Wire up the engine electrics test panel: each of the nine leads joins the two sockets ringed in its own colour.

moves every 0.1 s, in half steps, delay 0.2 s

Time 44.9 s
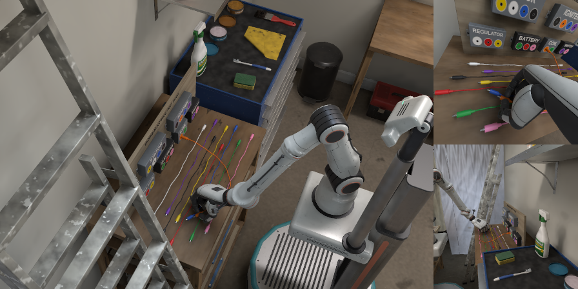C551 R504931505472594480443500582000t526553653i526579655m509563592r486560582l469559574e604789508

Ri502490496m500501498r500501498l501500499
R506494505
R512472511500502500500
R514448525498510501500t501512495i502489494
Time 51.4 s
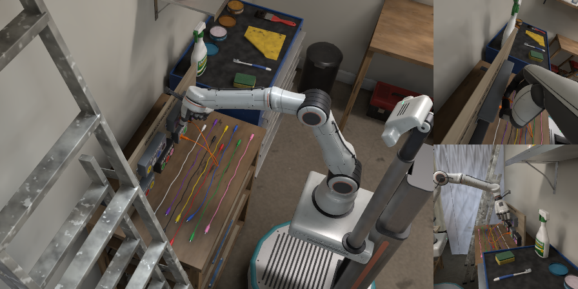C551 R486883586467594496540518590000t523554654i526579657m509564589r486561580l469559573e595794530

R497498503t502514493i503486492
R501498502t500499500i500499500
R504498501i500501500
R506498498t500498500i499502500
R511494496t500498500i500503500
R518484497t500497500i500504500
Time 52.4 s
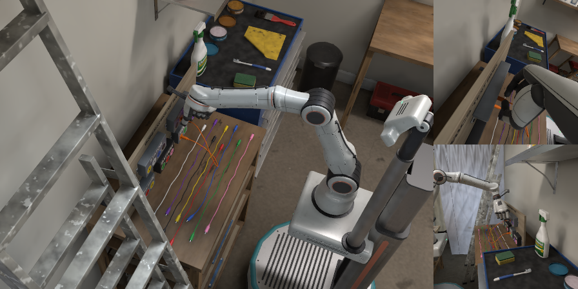C551 R491880585467594496540518590005t524548655i525586657m509563592r486560583l469558575e603790527

R543524422504480501500m499499507r500497506
R524546402507472502500t500499500i500501499m500499505l500500505
R512562391508466504500m500500503r500500503
R509564388508464504500r500500503l500500502
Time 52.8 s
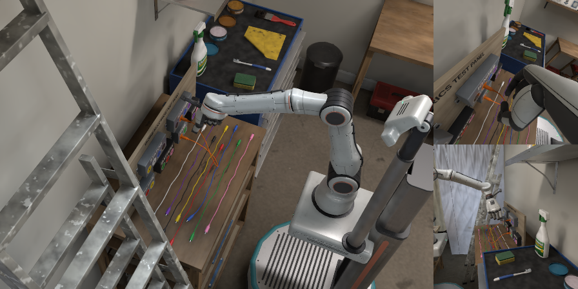C551 R501882571466594495529515594008t524546655i525588657m509562603r486556590l470556582e615785522

R509564388508464504500m500500502
R507564389506464505500t500499500m500500501r500501501l501500501
R509566388504462507500
R510566390504462507500i500501500
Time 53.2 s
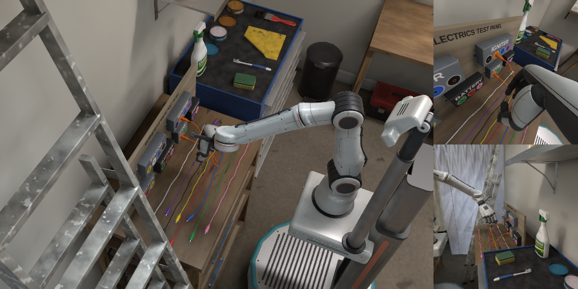C551 R503896547465593493503508600009t524545654i525589656m509561605r486556594l469556584e619784517

R508564391504464507500
R506564391502464508500
R506556404500466508500
R507548420500472506500t500499500
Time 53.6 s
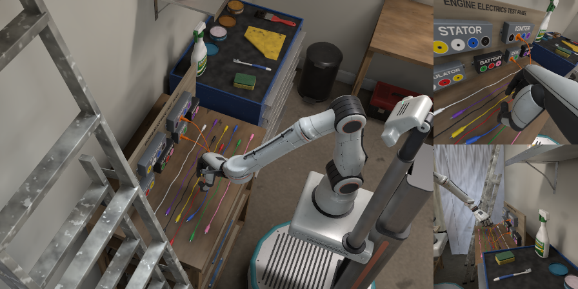C551 R504910522463592488475503597010t524545654i525590656m509562605r486557594l470556585e616785513

R505534442499480504500
R503522461499486503500
R501508483499492503500
hold
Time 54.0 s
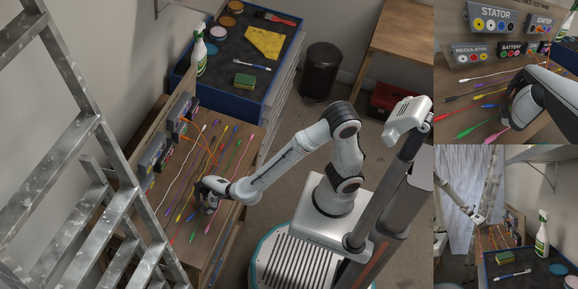C551 R505920506462591482458500591011t524544654i525590656m509562605r486557594l470556585e612786509

R501498502
hold
hold
hold
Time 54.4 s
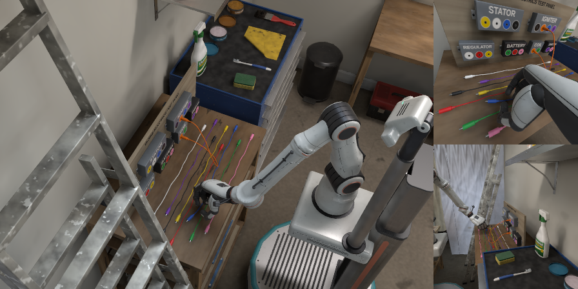C551 R505921505462591481456500590011t524544654i525590656m509562605r486557594l470556585e612786509

R501498504
R499498504
hold
hold
hold
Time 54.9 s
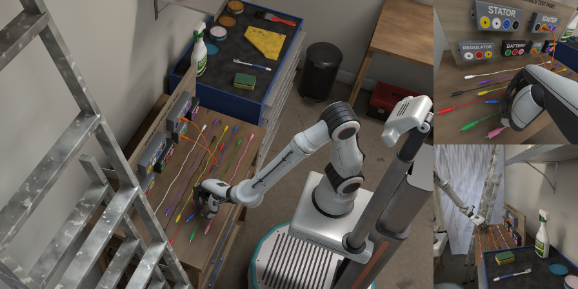C551 R505921505462591481456500590011t524544654i525590656m509562605r486557594l470556585e612786509

R486512494
R469526487
R461536481
R463540482
R477536488
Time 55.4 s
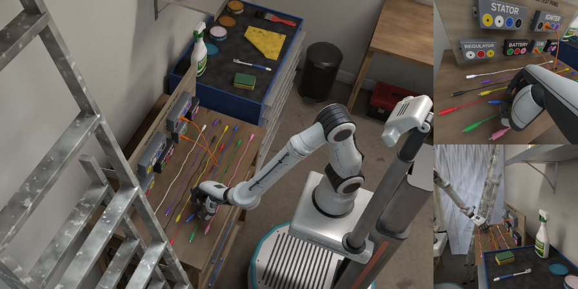C551 R500925503462591481456500590011t524544654i525590656m509562605r486557594l470556585e604790506

R492528496
R501514502
R503506501
Rt500505500i500497501
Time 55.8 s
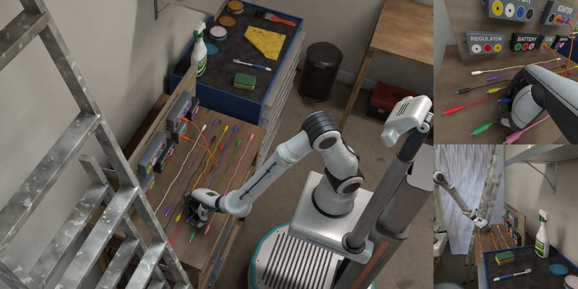C551 R495931501462590481456500590010t524544654i525589655m509562605r486557594l470556585e598793504

hold
hold
Rt500503500i499502501
hold
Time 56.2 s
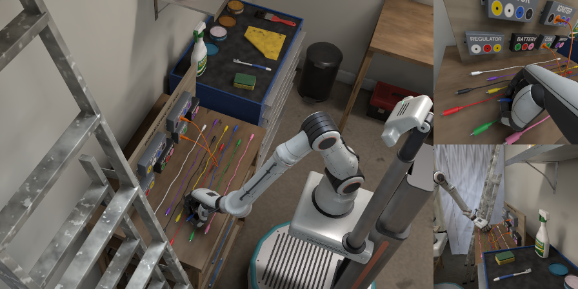C551 R495931501461590482456499590005t524548654i525588656m509562605r486557594l470556585e597793504

Rt500502500
Rt500502500
Rt500503500
Rt500503500
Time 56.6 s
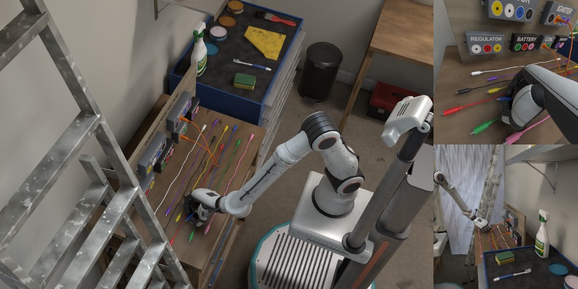C551 R495931501461590482456499590004t524550654i525589655m509562605r486557594l470556585e597793504

hold
Rt500502500
Rt500502500
Rt500502500
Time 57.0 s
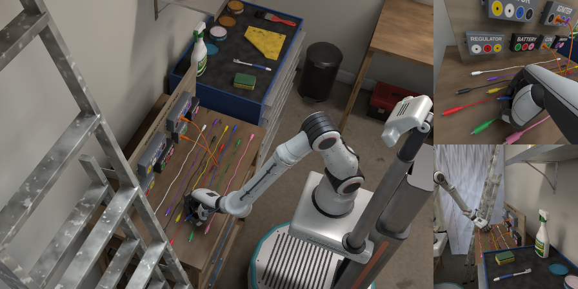C551 R495931501461590482456499590001t525553655i525589655m509562605r486557594l470556585e597793504

Rt500502500
Rt500502500
Rt500502500
Rt500502500
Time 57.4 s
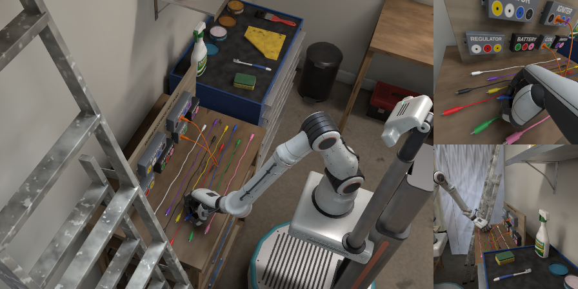C551 R495931501461590482456499590000t525555655i525589655m509562605r486557594l470556585e597793504

Rt500502500
Rt500502500
Rt500503500
Rt499503500
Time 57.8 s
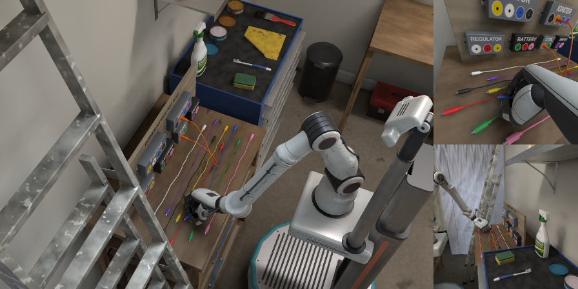C551 R495931501461590482456499590000t525557655i525589655m509562605r486557594l470556585e597793504

hold
Rt500502498i501497500m500500499r500500499l500500499
Rt501506496i501493498m500500496r500500496l500500496
Rt501509494i502489496m500499495l501500496
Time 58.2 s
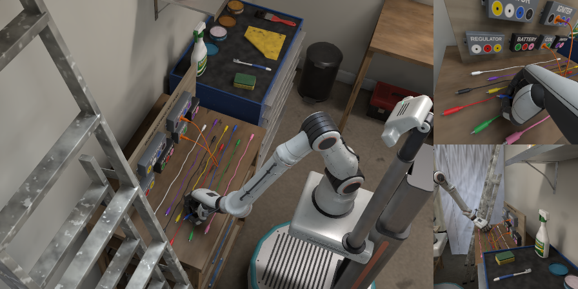C551 R495931501461590482456499590000t525559655i525589655m509562605r486557594l470556585e598793504

Rm500500495r500500496l501501496
Rm500500495r500500496l501501496
Rm500500496r500500496
Rm500500496r500501496l500501497
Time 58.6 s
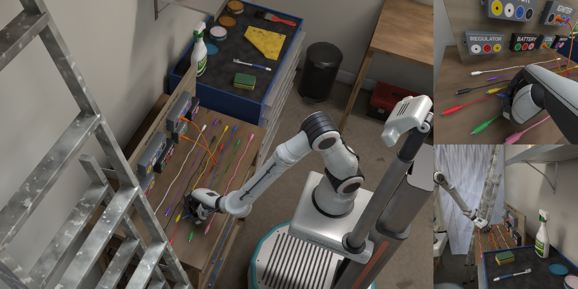C551 R495932501461590482456499590000t525561653i526587655m509561600r486557589l470556580e597793504

Rm500500496r499501496l500501497
hold
Rt501512493i502486495m500500496r499501496l500501497
Rt501513492i502485494m500501496l500501497
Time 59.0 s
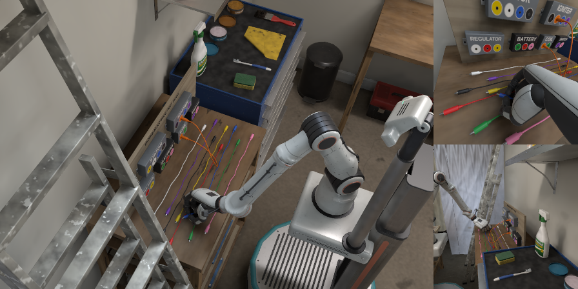C551 R495932501461590482456499590000t525561653i526587655m509562594r486558584l470558576e597793504

R504504499r500502498
R504502499t502514492m500502498r500502498
R506498500
R507492502r499502499
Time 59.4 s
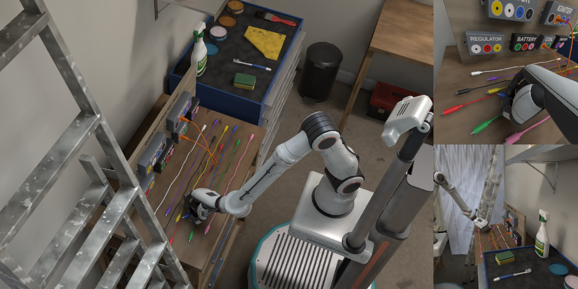C551 R495931501461590482456499590000t525561653i525587655m509562590r486559581l469559573e598793504

R508484504
R508476504t501511494i502489495m500501499r500502499l500501499
R509474503t500507496i501493497m500501498r500501498
R510474505t500505497i501494498m500500499r500501499
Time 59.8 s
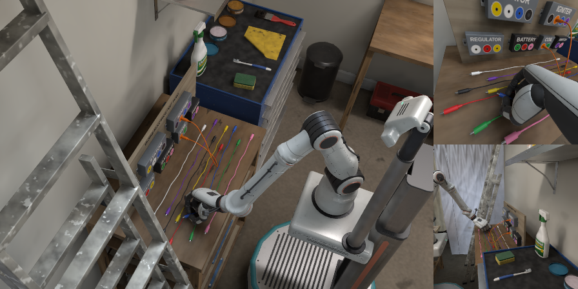C551 R496929501462591481456500590000t526561654i525586655m509564589r485561580l469559572e600792505

R508478504
R506486505t500506497
hold
R501496502
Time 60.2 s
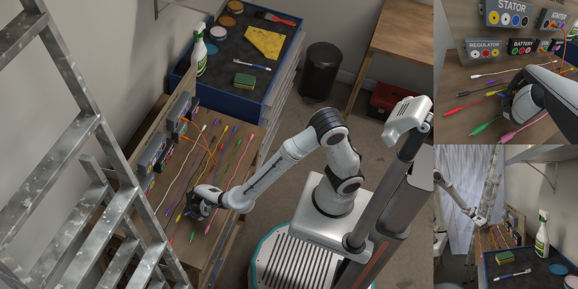C551 R498925502462590481456500590000t525560654i525586655m509564588r486562579l468560572e604790506

hold
hold
hold
R495500483499494498500
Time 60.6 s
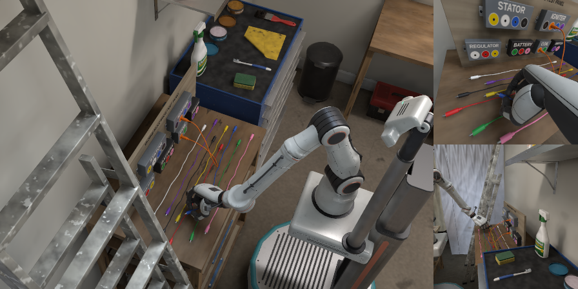C551 R498924502462591481456500590000t525560654i525586656m509564588r486562579l468560572e604789507

R488500462496488495500t500505497i501495498m500500501
R481500445496486493500
R477498440495484491500
R479500438495480491500t501506497i501494498
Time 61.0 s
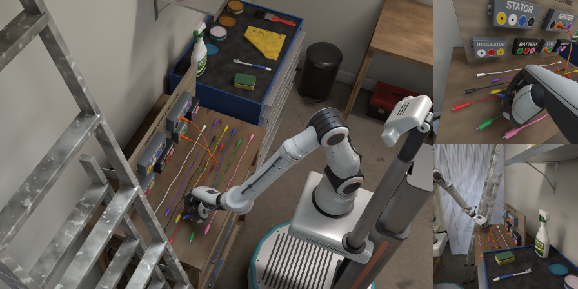C551 R495925494466591477450503586000t525560654i525586656m509564589r486562579l468560572e603790505

R479502439494480494500t501507496i501493497
R482512449494486495500t501508496i501492497
R486522462496490495500t501509495i502491496
R492524475t501510494
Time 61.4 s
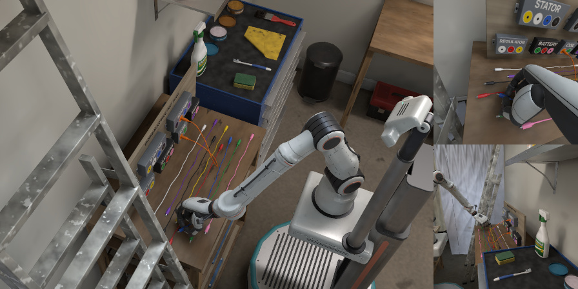C551 R491926481475592471440509579000t525560654i525586656m509564589r486562579l468560572e599793502

R496520489t501508496i501493497
R501512497t500503499i500497499
Rt500499500i499500500
Rt500498500i500502500
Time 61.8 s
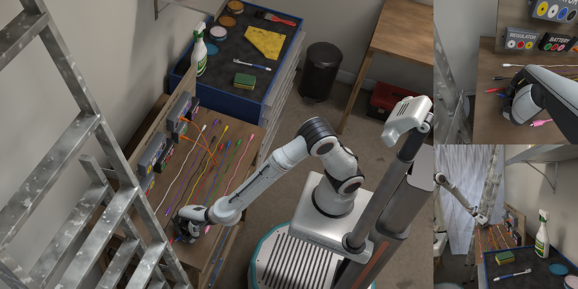C551 R490931477477592469438511578000t525560654i525586656m509564589r486562579l468560572e595795500

Rt500498500i500503500
Rt500497500i500503500
Rt500494500i499504500m500499503r500499502l500499502
Rt499489500i499502500m500499508l501496504
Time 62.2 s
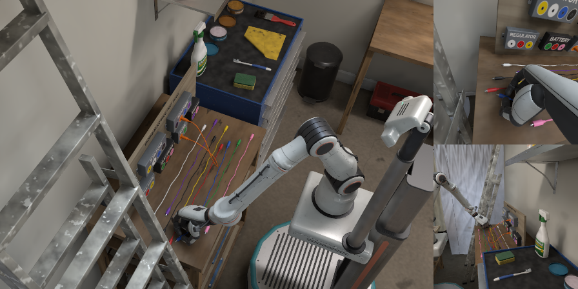C551 R490931477477592469438510578000t525557654i525589656m509564589r486562579l468560572e595795500

Ri500500501m500497511r500497509l501498505
Ri500498501m500498510r500498505l501498508
Rt500497500i500497500m500500508r500498509l501499507
Ri500497500m500500503r500499507l501499503
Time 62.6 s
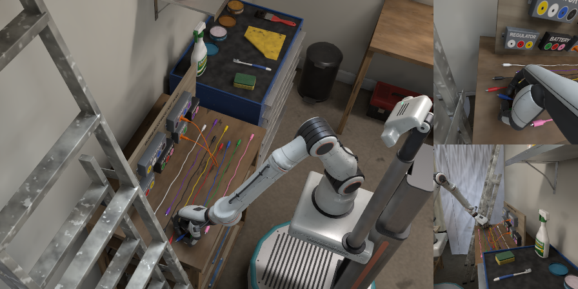C551 R490931477477592469438510578007t524547654i525590657m509561600r486559586l469557577e595795500

Ri500497500m500501503r500499506l501500502
Rl501500503
Ri500498500r500500502l500500503
hold
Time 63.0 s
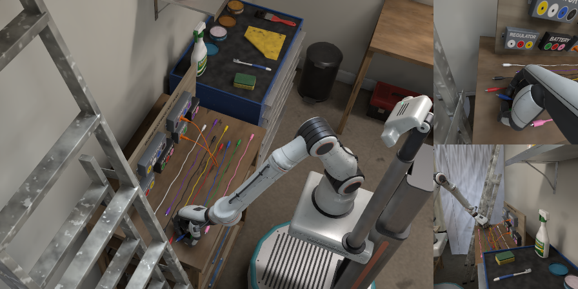C551 R490931477477592469438510578007t524546654i525587657m509562604r486557593l470556583e595795500

R503496501
R501478502
R496462508501502502500t500498501i500502500
R477458528506510506500
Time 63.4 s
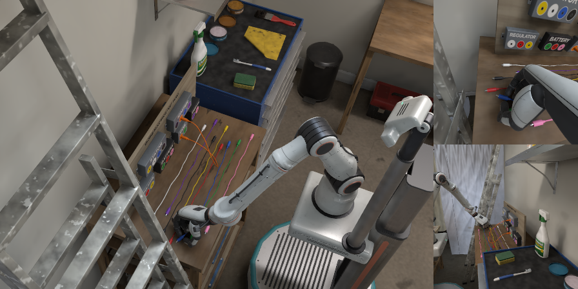C551 R490929477477592469438510578007t524546654i525587657m509562605r486557594l469556584e596795501

R455470552512520513500t500498500i500503499
R438480570515528516500t500497500i499504500
R434486577518530517500t500498500i499502500m500500501
R438488570520528517500t500496500i499503500
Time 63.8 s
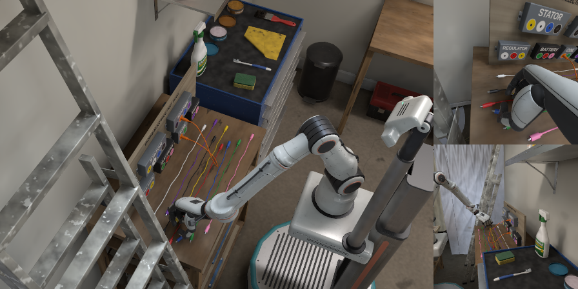C551 R480923488467592480448500586011t524543655i525590656m509562605r486557594l469556584e594796501

R447492558519524513500t500498500
R461494543514518510500t500497500i500503500
R476496530509512508500
R490496516506506505500t500499500i500501500
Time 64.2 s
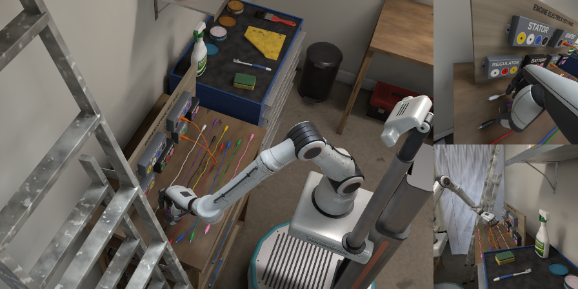C551 R467921502456590498465485592017t524540655i524594657m509562606r486557594l469556584e586802500

hold
hold
hold
hold
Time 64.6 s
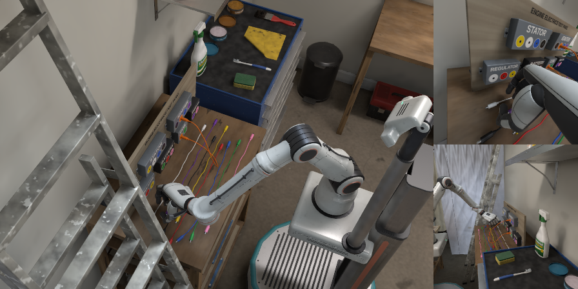C551 R466920503455589500467483593018t524539655i524594656m509562606r486557594l469556584e584803499

hold
hold
hold
R502498499
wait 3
R488510495
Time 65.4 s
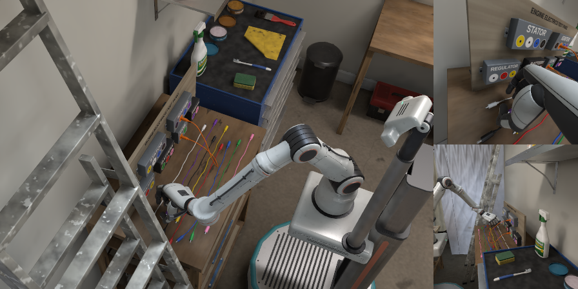C551 R466921503455589500467483593018t524539655i524594656m509562606r486557594l469556584e584803499

R471526488
R462540487
R465544488
R479538492
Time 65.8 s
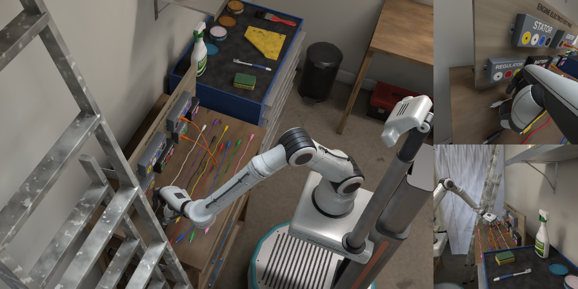C551 R461926501456590501467483593018t524539655i524594656m509562606r486557594l469556584e579808497

R492526496
R502516499
Rt500503502i500495500
hold
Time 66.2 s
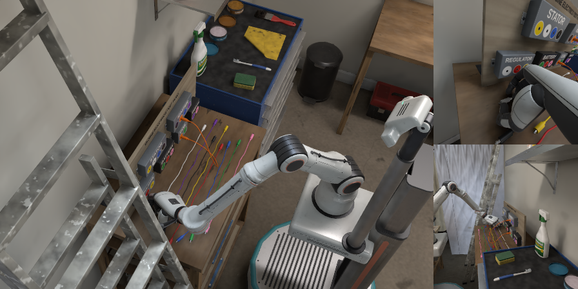C551 R458931499455589500467483593015t525542652i524594656m509562606r486557594l469556584e575813496

Ri500495500
Rt499501502i501495500
Ri501495500
Rt499501502i501495500
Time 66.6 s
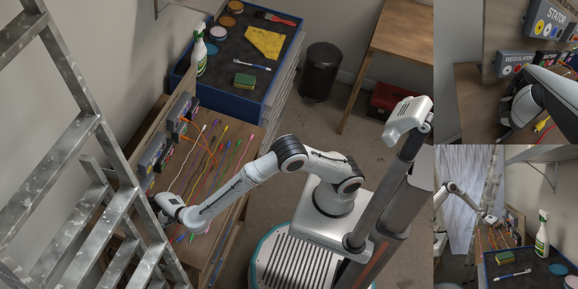C551 R458931499455589499466484593008t526545653i525588657m509562606r486557594l469556584e575813496

Rt499501502i501495500
Rt499502502i500495500
Rt499502502i499500500
Rt499498501i500499499
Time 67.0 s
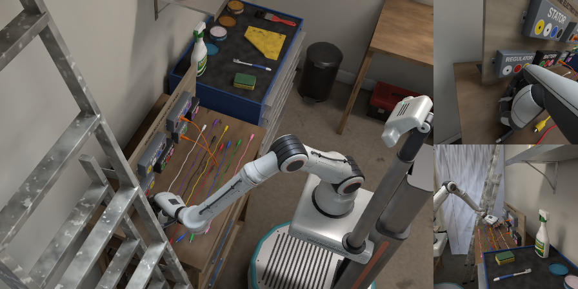C551 R458931499455589499466484593004t526547653i526582657m509562606r486557594l469556584e575813496

Rt499501500i501495498m500500498r500500498l501500499
Rt499506498i502491495m500499495r500500496l501501496
Rt499509498i502489495r500500496
Rt499506499i501495498m500500495r500500496l501501496
